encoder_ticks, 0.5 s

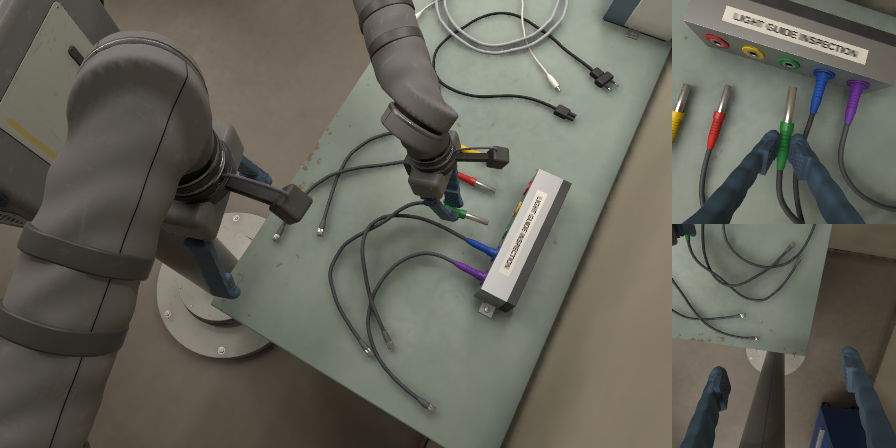R joints 111 40 -78 116 -112 132 -146, 392 -139 327, 0 0 -100, 0 -100 0, 124. L joints 91 21 -101 84 -127 80 -146, 651 49 67, 32 -6 -94, -19 -98 0, 11. Camera 570 -287 829, -13 33 -93, 98 21 -7
3311,2499,1160,3372,779,3546,386,124,3079,2283,897,3002,599,2961,385,11

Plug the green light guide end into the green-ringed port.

3311,2499,1159,3372,779,3546,386,124,3047,2279,900,2913,647,2897,243,0
